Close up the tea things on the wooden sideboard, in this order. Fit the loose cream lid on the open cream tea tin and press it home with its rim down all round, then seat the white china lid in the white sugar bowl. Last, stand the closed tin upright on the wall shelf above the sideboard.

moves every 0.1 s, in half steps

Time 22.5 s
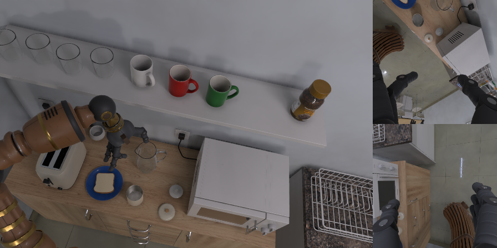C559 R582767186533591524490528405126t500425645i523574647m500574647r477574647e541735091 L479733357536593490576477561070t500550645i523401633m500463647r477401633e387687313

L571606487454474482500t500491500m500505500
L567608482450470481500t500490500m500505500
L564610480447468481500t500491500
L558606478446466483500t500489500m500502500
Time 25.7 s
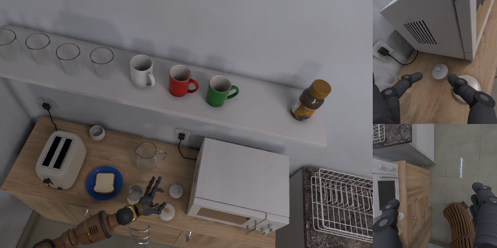C559 R581767186533591524490528405126t500425645i523574647m500574647r477574647e541736091 L509853348568554550528544415045t500532645i523397629m500470646r477397629e390832284

L518570481444462509500
L522568479444462509500
L525566479446462513500
L522558484452464515500
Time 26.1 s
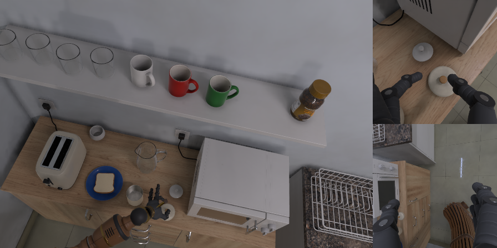C559 R581767186533591524490528405126t500425645i523574647m500574647r477574647e541736091 L513867344551575542549514414045t500532645i523397629m500470646r477397629e410839277

L518546488459466515500
L513530492471474513500
L507516497483484510500
L500508500491492506500
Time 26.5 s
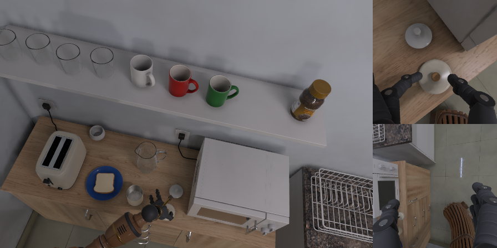C559 R582767186533591524490528405126t500425645i523574647m500574647r477574647e542736092 L516876342536588531566500425045t500532645i523397629m500470646r477397629e424840277

hold
L500498500
hold
hold
hold
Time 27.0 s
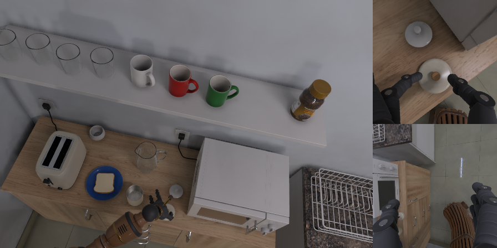C559 R581767186533591524490528405126t500425645i523574647m500574647r477574647e542736092 L516876342535588531566500425045t500532645i523397629m500470646r477397629e424840278

L500516500t500495500m500505500
L500532500
L500538497m500505500
L501534498t500495500m500505500
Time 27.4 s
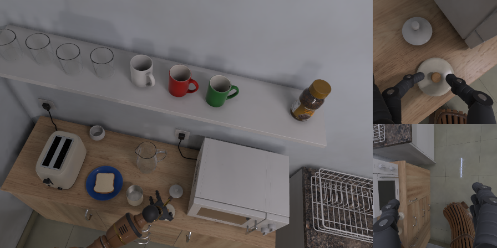C559 R581767186533591524490528405126t500425645i523574647m500574647r477574647e542736092 L516880342535588531566500425038t500529645i523397629m500473646r477397629e424840277

L501520498t500495500m500505500
Lm500505500
Lt500496500m500505500
Lt500496500m500505500
